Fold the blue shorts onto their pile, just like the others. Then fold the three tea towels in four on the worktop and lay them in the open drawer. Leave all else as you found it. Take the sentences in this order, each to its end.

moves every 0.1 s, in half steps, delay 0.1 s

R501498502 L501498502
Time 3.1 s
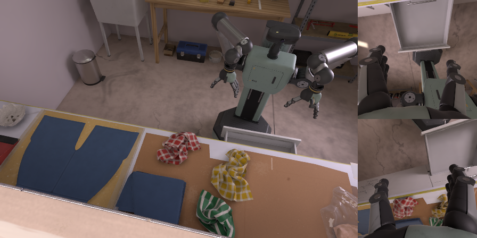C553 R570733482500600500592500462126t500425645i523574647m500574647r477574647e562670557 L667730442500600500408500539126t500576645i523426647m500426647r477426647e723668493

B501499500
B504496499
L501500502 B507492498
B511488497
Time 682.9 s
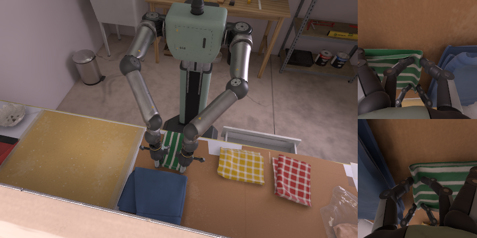C553 R479775384511599491521507598013t500484645i523602629m500514647r477603629e446667453 L506775377486599496478493403010t500514645i523398629m500487648r477400632e567677428

Rt500509496i500498502m500485494r500498501 Lt500500499m500507499
Rt500518491i500495504m500471486r500496504 Lm500507499
Rt500524487i500494505m500463478r500494505 Lt500497499m500503499
Rt500521489i500494505m500470481r500494505 Lt500488495i500502502m500515492r500499499
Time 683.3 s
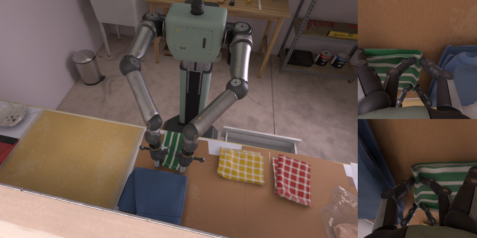C553 R479775384511599491521507598002t500489644i523601631m500509645r477601631e446668453 L506775377486599496478493403005t500514645i523398629m500492648r477400632e567677428

Ri500494505r500494505 Lt500479491i500505504m500527484r500502501
Ri500494505r500494505 Lt500474487i500506505m500535476r500505504
Ri500494504r500493505 Lt500476487i500506505m500534477r500506504
Li500506505r500504503
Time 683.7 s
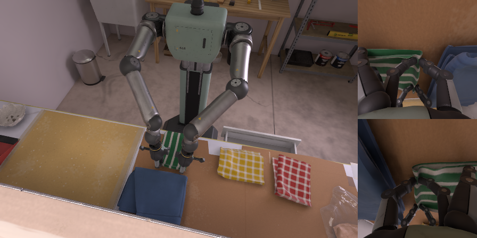C553 R479775384511599491521507598001t500489644i523594637m500508645r477594636e446668453 L506776377486599496478493403000t500511645i523402632m500493647r477405636e567677428

Ri500496502 Li500507505r500502502
Ri500494504r500497502 Li500507504
Ri500493504r500496502 Li500507504r500501500
Ri500493504r500497502 Li500507504
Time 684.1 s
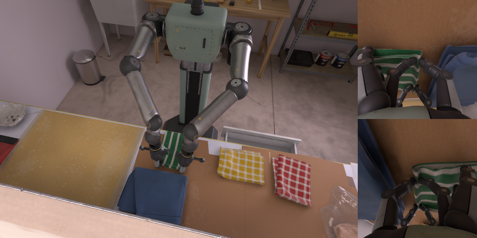C553 R479775384511599491521507598001t500489644i523590639m500508645r477588640e446668453 L506776377486599496478493403000t500511644i523409638m500493646r477411640e567677428

Ri500494503r500498501 Li500507504r500503502
Ri500494504r500498501 Li500507504r500505503
Ri500493504r500499501 Li500506503
Rr500498501 Li500505503r500502501
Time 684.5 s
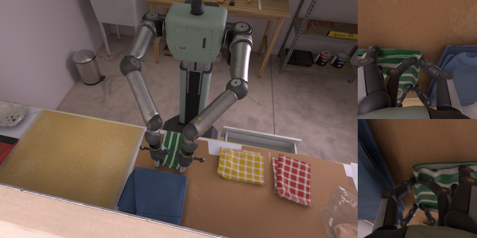C553 R479775384511599491521506598001t500490643i523588640m500508645r477585642e447668453 L506776377486599496478493403000t500511644i523417642m500493646r477413641e567677428

Ri500496502r500499500 Lr500502501
Ri500495503r500502499 Li500504502
Ri500494503r500499500
Rr500499500 Li500503501r500502501
Rr500500499 Li500504501
Ri500493504r500498501
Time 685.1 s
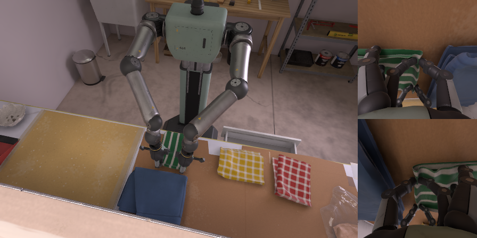C553 R479775384511599492521506598001t500490643i523587641m500508645r477583643e447668453 L506775377487599496478493403000t500511644i523419644m500493646r477418644e567677428

Rr500496502
Lr500501500
Ri500494503
Rr500498501 Lr500501500
Lr500503501
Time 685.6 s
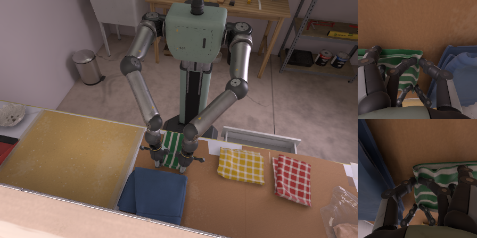C553 R479775384511599492521506598001t500490643i523586641m500508645r477580645e447668453 L506776377487599496478493403000t500511644i523420644m500493646r477420644e567677428

R500498500i500493504 L501496504
R499490502 L501488504500500500500
R499478504r500499500 L504478505501500502500i500501501
R500466506499500498500 L504466507
R501456510r500499500 L504456513502500501500
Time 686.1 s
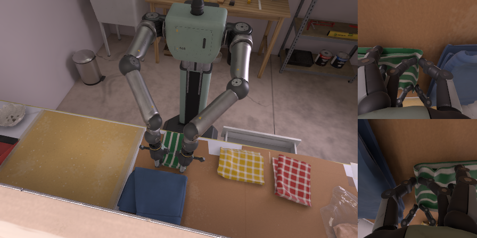C553 R479772384511599491521506598001t500490643i523581644m500508645r477578645e445665453 L507773378486599497478494403000t500511644i523422645m500493646r477422645e570675427

R502450514499500498500 L503450518502500501500
R504444520499500496500 L506444521501500502500
R503438526 L507438525501500504500
R505436530499500498500 L507438529
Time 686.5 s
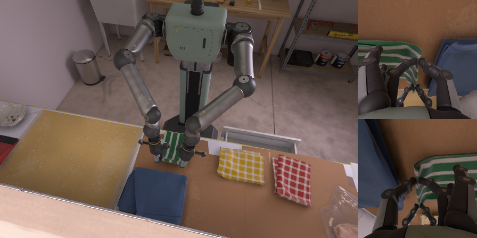C553 R479763386513599491521506598001t500490643i523580645m500508645r477577645e440659455 L507763381485599497478494403000t500511644i523422645m500493646r477422645e575670426

R508440533499500498500e475458516 L508438533499500502500e530464497
R507440538499500498500 L508440535499500502500e535454498
R507440540499500498500 L509440539e532458501
R507442540499500498500 L509442539501500502500e528456504
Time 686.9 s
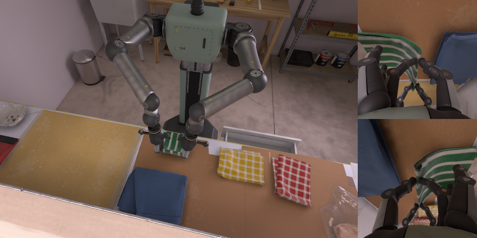C553 R481749393514598490521507598001t500490643i523580645m500508645r477577645e432648459 L509750387483598497478493403000t500511644i523422645m500493646r477422645e584662426

R509444539499500498500 L509442539e523452506
R508444541499500498500 L510444541501500502500e525458507
R508444541499500498500 L509446543e526456509
R509446545501500498500 L509446545501500502500e522458510
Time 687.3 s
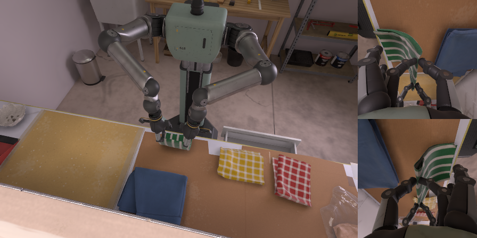C553 R483736403516598489521508597001t500490643i523580645m500508645r477577645e424639466 L511736397481598497479492403000t500511644i523422645m500493646r477422645e593649428

R512446547501500498500 L510446547502500501500e526464511
R510448549499500498500 L510448549503502503500
R511450551499500498500 L510450549e524472512
R513456550 L511454553501500502500e522460517
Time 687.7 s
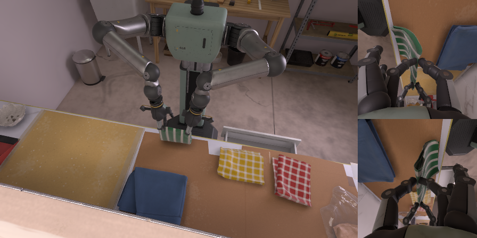C553 R484726411517598489521508597001t500490643i523580645m500508645r477577645e421634470 L513726405479598497478493403000t500511644i523422645m500493646r477422645e598643430

R511458553501500498500 L512458555e522462517
R512464557501498498500 L512464557e520476513
R512468557501498498500 L512468557502500501500e522486510
R512472557501500498500 L512474555
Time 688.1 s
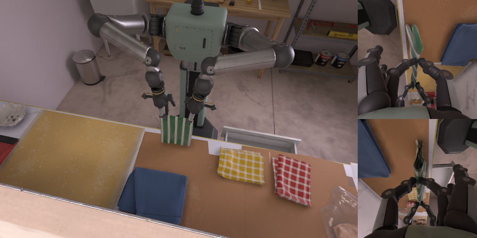C553 R487717423519598489521507597001t500490643i523580645m500508645r477577645e416629476 L516717417478598497479492403000t500511644i523422645m500493646r477422645e603636433

R512476555501500498500 L511478553502500501500
R512482549 L510482549
R510486541501500498500 L509486543502500501500
R508490533 L508490533
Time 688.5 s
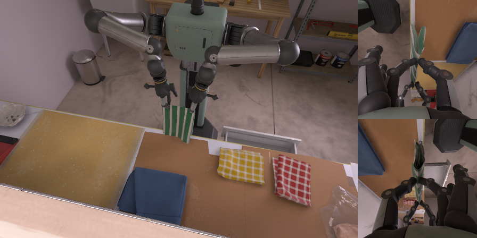C553 R489712434520597489521506598001t500490643i523580645m500508645r477577645e413627480 L518712428478597498479493403000t500511644i523422645m500493646r477422645e608634435

R505494526 L505492526
R505496515 L503494516502502499500
R502498508 L502498508
R501498504
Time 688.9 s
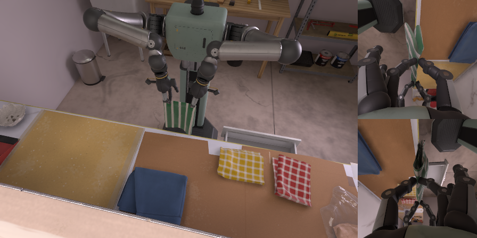C553 R491710440521597490521506598001t500490643i523580645m500508645r477577645e411627482 L519710434477597500478494403000t500511644i523422645m500493646r477422645e609633436

hold
hold
hold
L499498502
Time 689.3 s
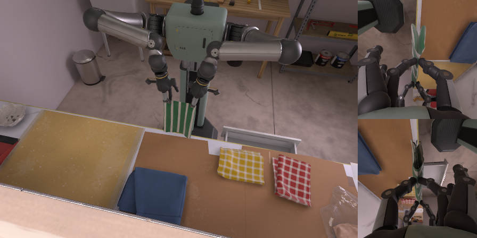C553 R491710440521597490521506598001t500490643i523580645m500508645r477577645e411627482 L519711434477597500478495403000t500511644i523422645m500493646r477422645e609633436

hold
L499498502
hold
hold
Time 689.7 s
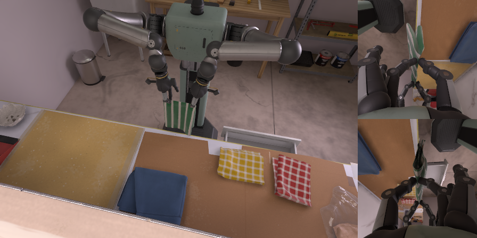C553 R491710440521597490521506598001t500490643i523580645m500508645r477577645e411627482 L519710434477597500478495403000t500511644i523422645m500493646r477422645e609633436

L501498502
hold
hold
hold
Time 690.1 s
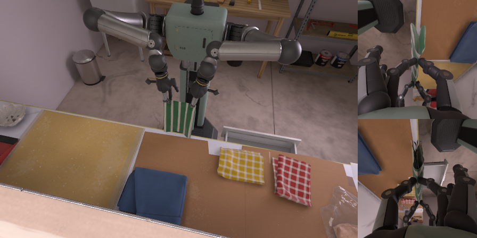C553 R491710440521597490521506598001t500490643i523580645m500508645r477577645e411627482 L519710434477597500478495403000t500511644i523422645m500493646r477422645e609633436

hold
hold
hold
hold
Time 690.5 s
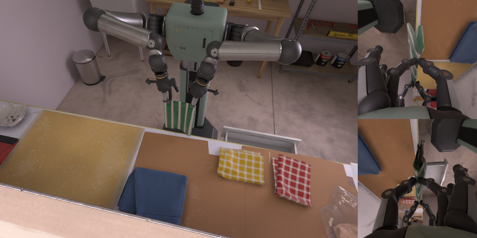C553 R491710440521597490521506598001t500490643i523580645m500508645r477577645e411627482 L519710434477597500478495403000t500511644i523422645m500493646r477422645e609633436

hold
hold
hold
hold
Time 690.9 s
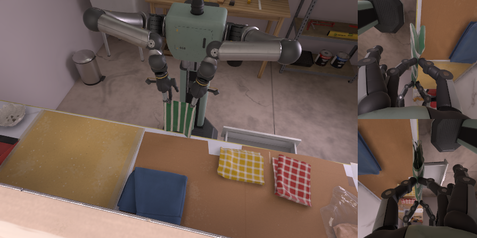C553 R491710440521597490521506598001t500490643i523580645m500508645r477577645e411627482 L519710434477597500478495403000t500511644i523422645m500493646r477422645e609633436

hold
hold
hold
hold
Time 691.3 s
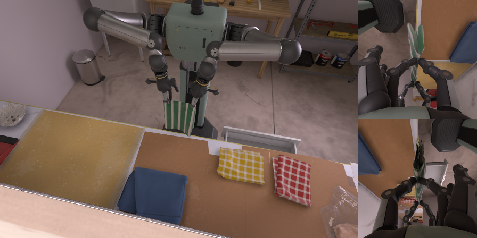C553 R491710440521597490521506598001t500490643i523580645m500508645r477577645e411627482 L519710434477597500478495403000t500511644i523422645m500493646r477422645e609633436

hold
hold
hold
hold
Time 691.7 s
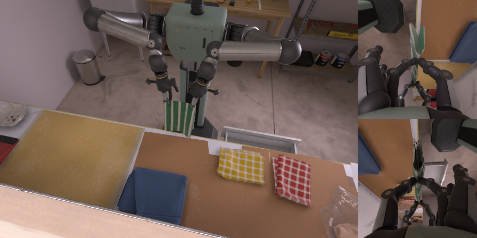C553 R491710440521597490521506598001t500490643i523580645m500508645r477577645e411627482 L519710434477597500478495403000t500511644i523422645m500493646r477422645e609633436

hold
hold
hold
hold
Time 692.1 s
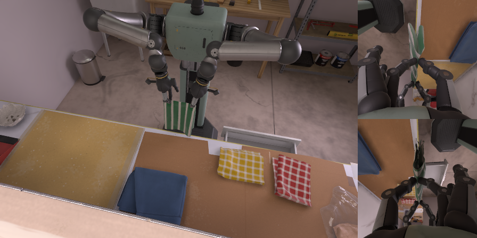C553 R491710440521597490521506598001t500490643i523580645m500508645r477577645e411627482 L519710434477597500478495403000t500511644i523422645m500493646r477422645e609633436

hold
hold
hold
hold
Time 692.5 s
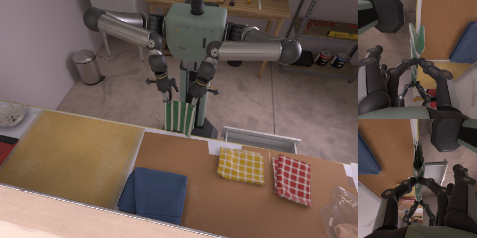C553 R491710440521597490521506598001t500490643i523580645m500508645r477577645e411627482 L519710434477597500478495403000t500511644i523422645m500493646r477422645e609633436

B500501500
B497505500
R502498501 B492512500
B487519500
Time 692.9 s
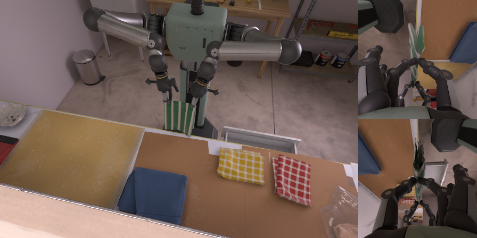C553 R491710440521597490521506598001t500490643i523580645m500508645r477577645e412627482 L519710434477597500478495403000t500511644i523422645m500493646r477422645e610633436

B483526500
B480532501
B476538501
B472543501
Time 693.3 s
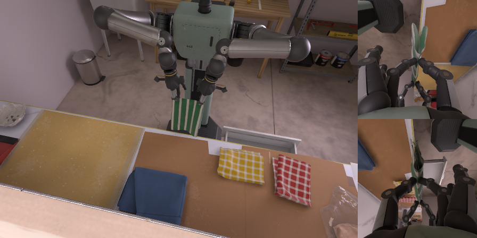C553 R504710445521597490521506598001t500490643i523580645m500508645r477577645e424627487 L532710439477597500478495403000t500511644i523422645m500493646r477422645e622633441

B469548500
B467551500
B466554501
B464557501
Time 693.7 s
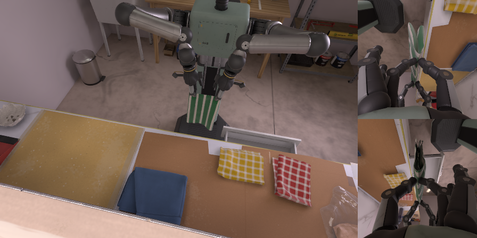C553 R530710454521597490521506598001t500490643i523580645m500508645r477577645e454627497 L558710448477597500478495403000t500511644i523422645m500493646r477422645e652633452

B462559501
B462558501
B462559501
B463558500
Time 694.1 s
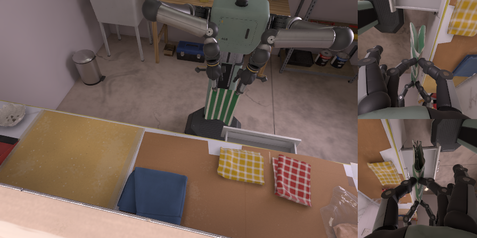C553 R559710465521597490521506598001t500490643i523580645m500508645r477577645e483627508 L587710459477597500479495402000t500511644i523422645m500493646r477422645e681633463

B464556500
B466553501
B468549501
B471544501
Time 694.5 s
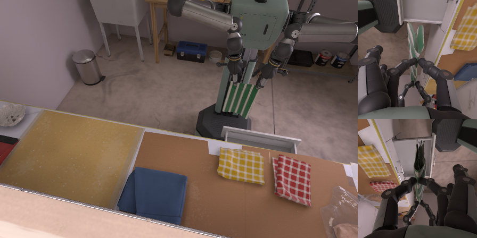C553 R587710475521597490521506598001t500490643i523580645m500508645r477577645e509627517 L615710469477597500479495402000t500511644i523422645m500493646r477422645e707633473

B474541500
B478535500
B482529501
B486522501
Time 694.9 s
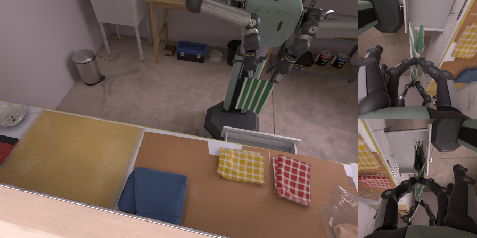C553 R604710482521597490520506598001t500490643i523580645m500508645r477577645e523627523 L632710476477597500479495402000t500511644i523422645m500493646r477422645e721633478

B490515500
B495508500
hold
hold
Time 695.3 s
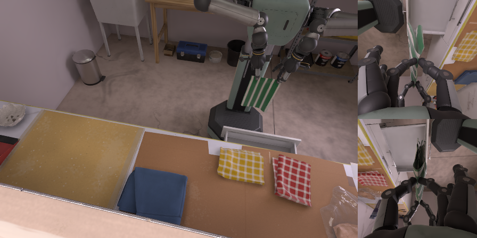C553 R612710484521597490520506598001t500490643i523580645m500508645r477577645e531627526 L640710479477597500479495402000t500511644i523422645m500493646r477422645e729633482

hold
hold
hold
hold
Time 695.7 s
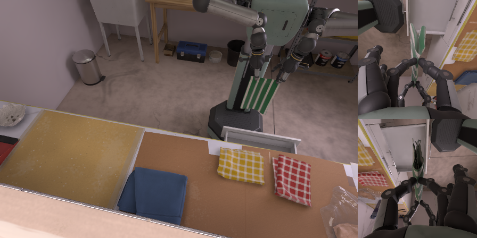C553 R611710484521597490520505598001t500490643i523580645m500508645r477577645e531627526 L639710478477597500479495402000t500511644i523422645m500493646r477422645e729633481

hold
hold
hold
hold
